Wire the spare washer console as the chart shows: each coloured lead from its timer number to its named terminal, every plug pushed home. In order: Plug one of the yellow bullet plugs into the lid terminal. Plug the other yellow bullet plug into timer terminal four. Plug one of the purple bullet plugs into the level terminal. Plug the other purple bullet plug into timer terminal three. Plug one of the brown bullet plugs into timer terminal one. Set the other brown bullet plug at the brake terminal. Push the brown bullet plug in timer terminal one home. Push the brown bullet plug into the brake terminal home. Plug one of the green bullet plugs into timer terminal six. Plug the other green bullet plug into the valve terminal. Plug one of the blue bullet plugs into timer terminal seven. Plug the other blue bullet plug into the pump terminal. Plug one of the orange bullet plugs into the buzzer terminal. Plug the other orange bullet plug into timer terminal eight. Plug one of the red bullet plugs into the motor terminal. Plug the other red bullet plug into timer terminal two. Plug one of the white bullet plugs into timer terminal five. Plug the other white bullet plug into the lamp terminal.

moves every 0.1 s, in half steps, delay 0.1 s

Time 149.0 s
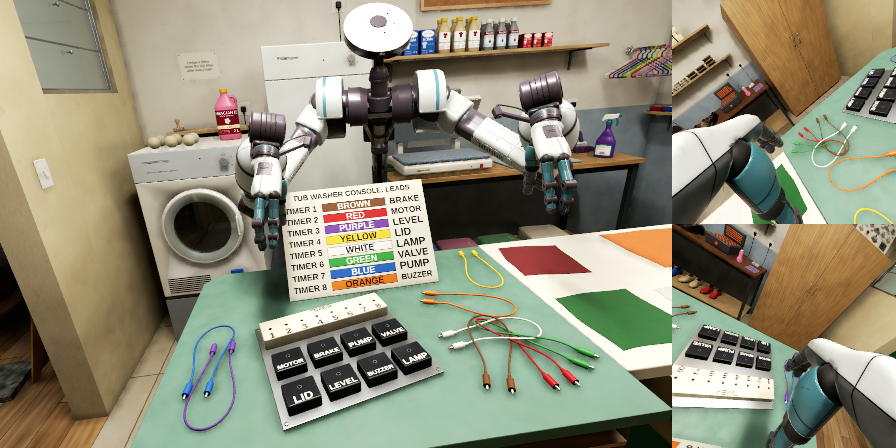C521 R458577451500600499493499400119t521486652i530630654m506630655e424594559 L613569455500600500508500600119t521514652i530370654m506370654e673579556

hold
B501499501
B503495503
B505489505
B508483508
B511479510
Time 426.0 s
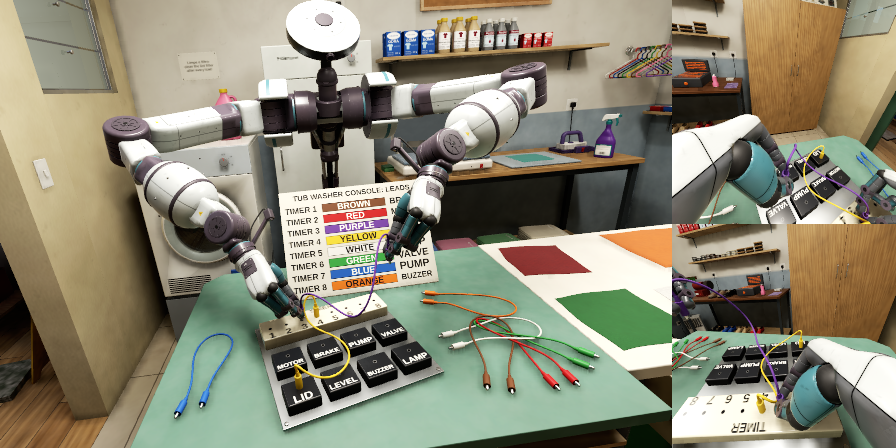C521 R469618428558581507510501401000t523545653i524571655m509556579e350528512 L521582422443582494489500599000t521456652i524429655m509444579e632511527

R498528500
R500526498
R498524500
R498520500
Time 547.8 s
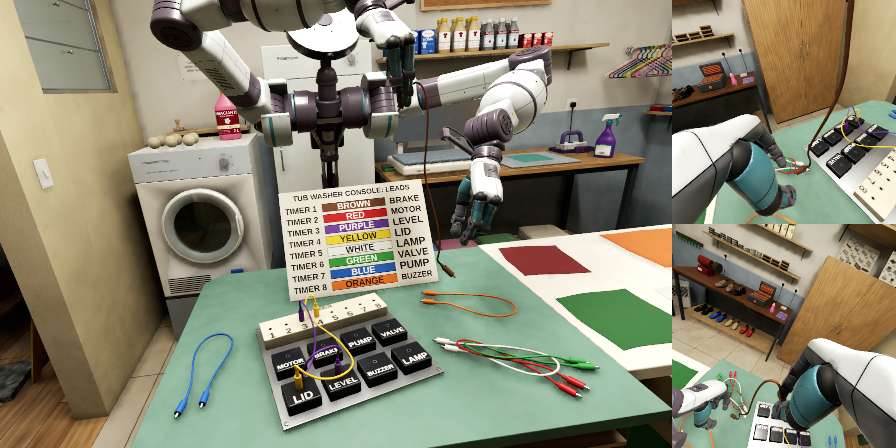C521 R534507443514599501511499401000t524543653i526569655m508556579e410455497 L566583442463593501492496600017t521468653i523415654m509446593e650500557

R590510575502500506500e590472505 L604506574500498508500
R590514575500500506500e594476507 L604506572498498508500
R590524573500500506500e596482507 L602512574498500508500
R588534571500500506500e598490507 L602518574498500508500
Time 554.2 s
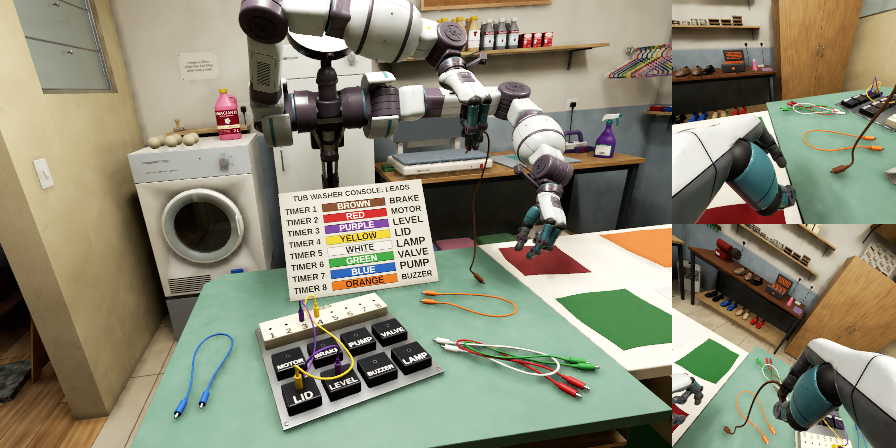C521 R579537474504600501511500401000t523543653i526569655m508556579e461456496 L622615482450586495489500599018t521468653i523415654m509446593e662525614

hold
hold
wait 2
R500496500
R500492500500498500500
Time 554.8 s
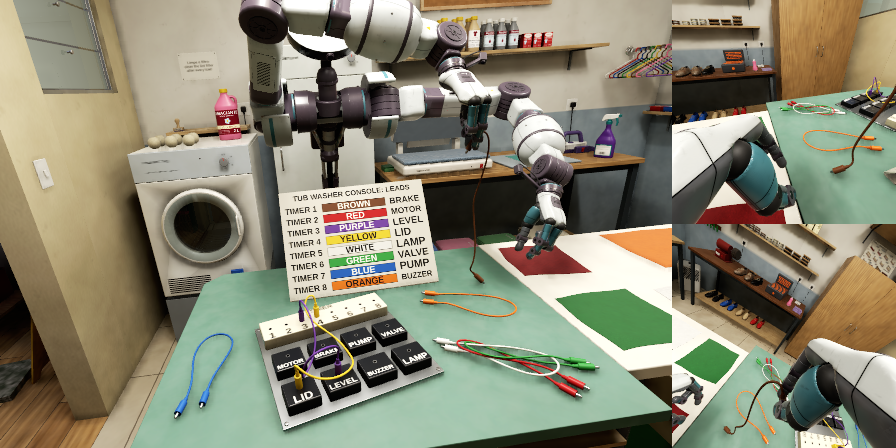C521 R579537474504600501511500401000t523543653i526569655m508556579e461456496 L622615482450586495489500599018t521468653i523415654m509446593e662525614

R500492498500496500500
R498492496500492500500
R498496494500486500500e480498497
R500498492500480498500
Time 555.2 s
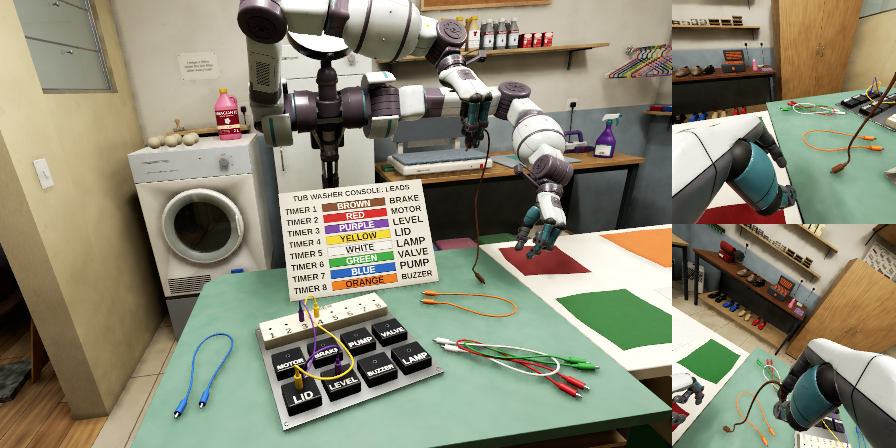C521 R579535474504600501515500401000t523543653i526569655m508556579e458456496 L622615482450586495489500599018t521468653i523415654m509446593e662525614

R501500490500472498500
R501500486500464500500
R501500482500456500500
R503500482500448498500e455536474
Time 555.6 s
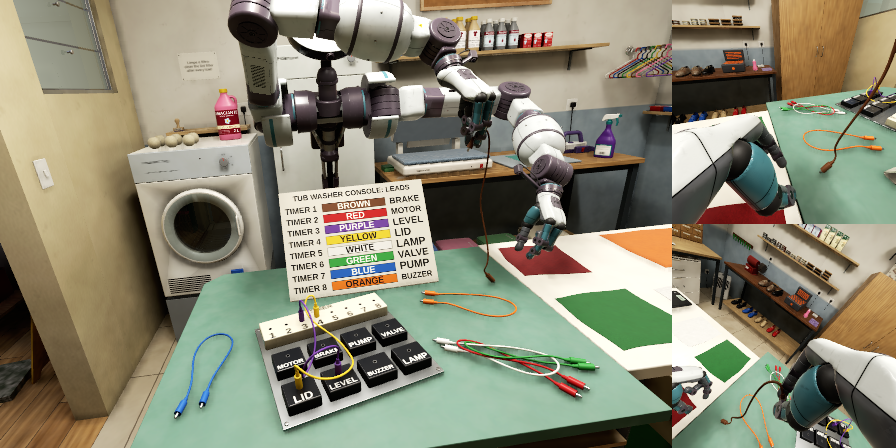C521 R579535472503600501534500406000t523543653i526569655m508556579e453459493 L622615482450586495489500599018t521468653i523415654m509446593e662525614

R505500478500440498500e454546469 L500500500
R509500478502434498500e460560464
R513498477502432498500e470572464
R515506477502430498500e484588461
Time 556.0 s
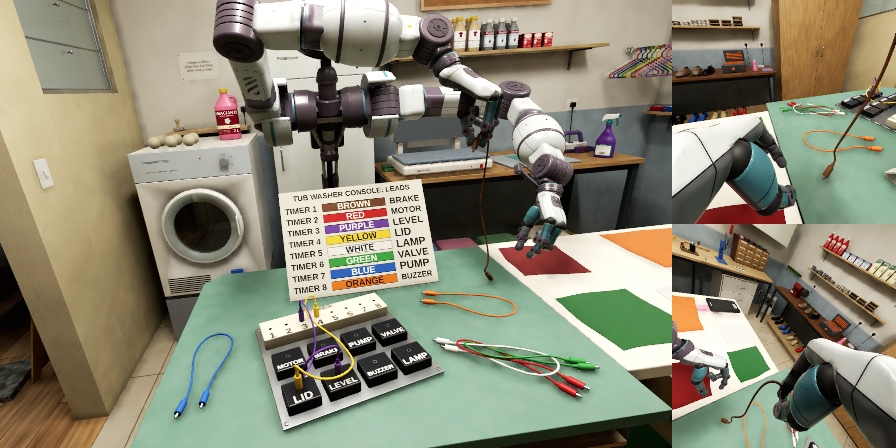C521 R580534468502600502571500429000t523543653i526569655m508556579e445468487 L622615481450586494489500599018t521468653i523415654m509446593e662524614

R521498481502428498500e500584468
R521498483502428498500
R523502489502430498500
R523502491502432498500
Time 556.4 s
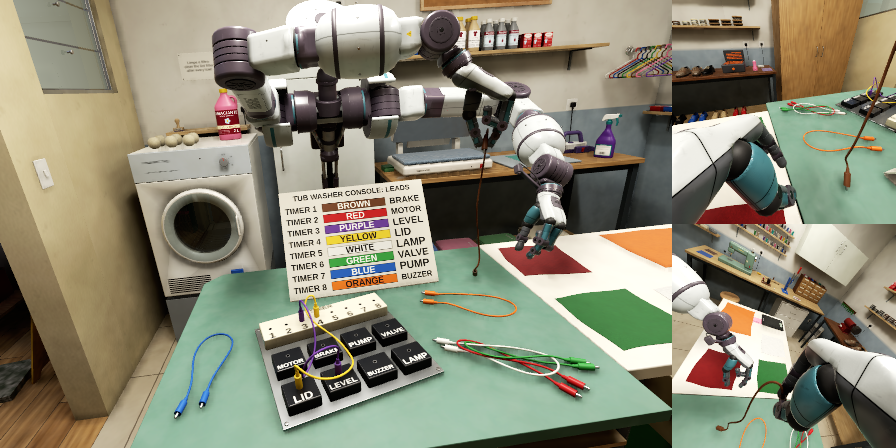C521 R584535464500600503597500475000t523543653i526569655m508556579e445486480 L622615481450587495489500599018t521468653i523415654m509446593e662525614

R522500493502436498500e560564493
R522502497502442500500e566546502
R518500501500450500500e562530505
R514502503500458500500e556514507
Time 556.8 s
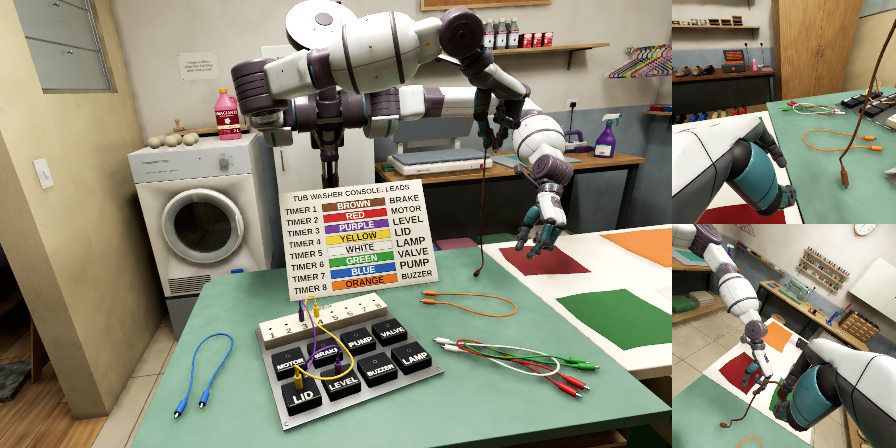C521 R588535462500600504598499522000t523543653i526569655m508556579e456500478 L622615481450587495489500599018t521468653i523415654m509446593e662524614

R512498501500468502500e543490512
R508498500500474502500e539478512
R506502502500482500500e526480509
R504504500500490500500
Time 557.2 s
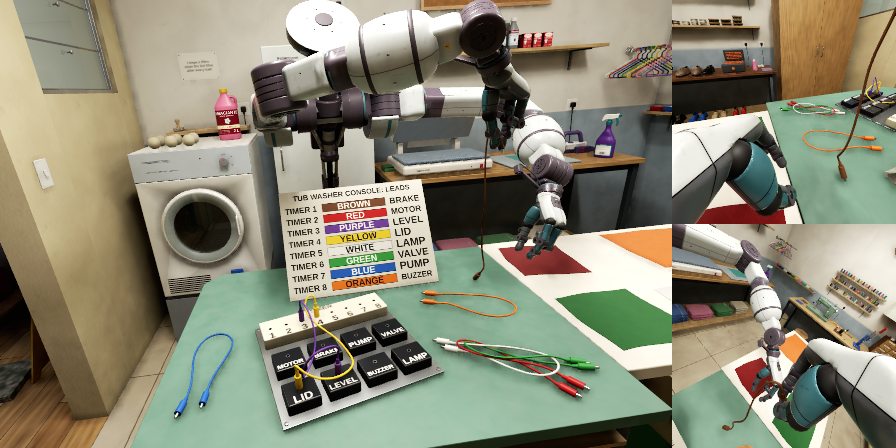C521 R591535462498600503588500547000t523543653i526569655m508556579e466500480 L622615481450586495489500599018t521468653i523415654m509446593e662525614

R502506500500494502500e510492505
R500508500e506496502
R500506500
R500504500
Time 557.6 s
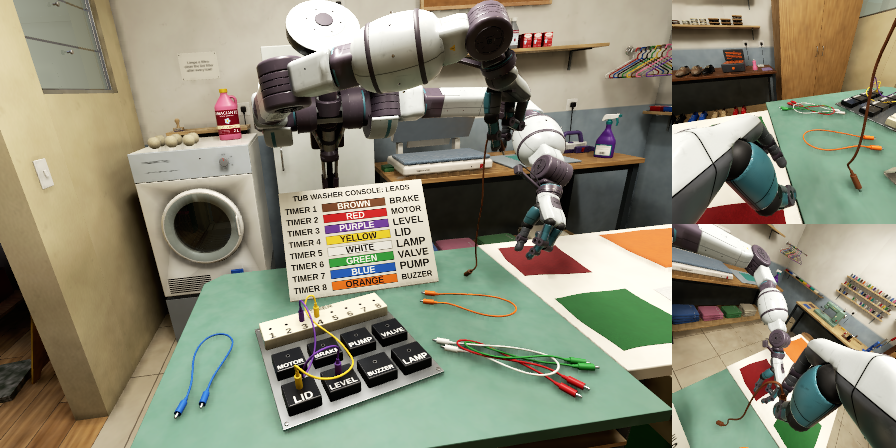C521 R591537462498600503586500552000t523543653i526569655m508556579e468499480 L622616482450586495489500599018t521468653i523415654m509446593e662525614

hold
hold
hold
hold
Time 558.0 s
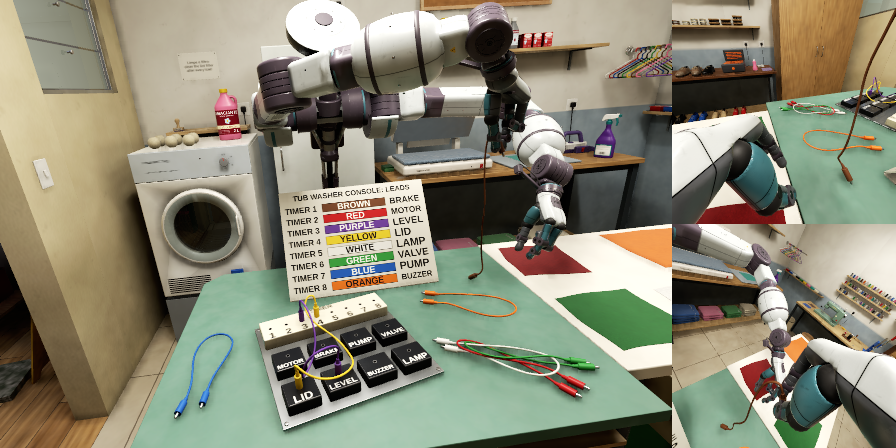C521 R591537462498600503586500552000t523543653i526569655m508556579e468499480 L622615482450586495489500599018t521468653i523415654m509446593e662524614

hold
hold
R500500502
hold
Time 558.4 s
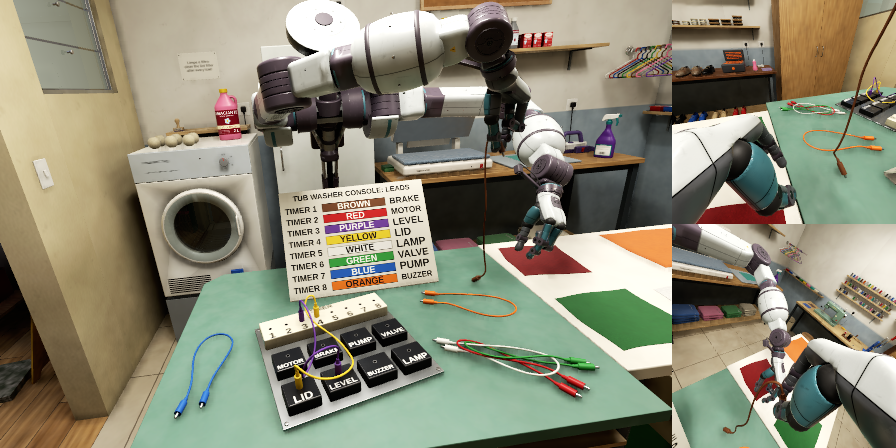C521 R591537462498600503586500552000t523543653i526569655m508556579e468499480 L622615482450586495489500599018t521468653i523415654m509446593e662524614

hold
hold
hold
hold
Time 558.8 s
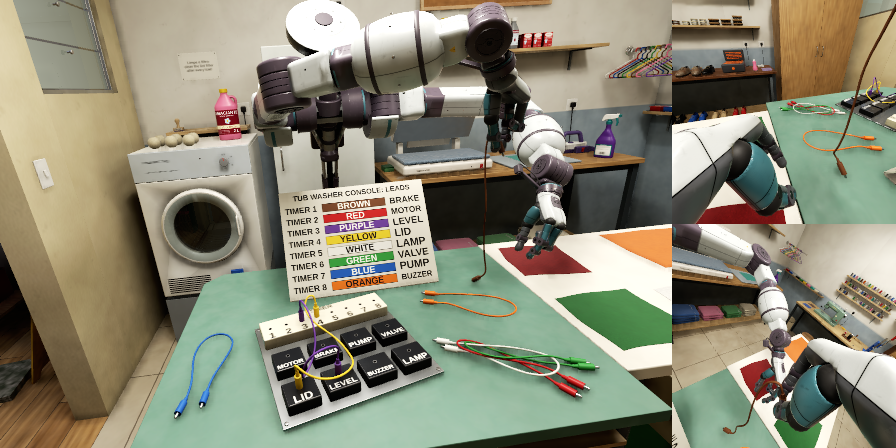C521 R591537462498600503586500552000t523543653i526569655m508556579e468499480 L622615482450586495489500599018t521468653i523415654m509446593e662524614

hold
hold
hold
hold
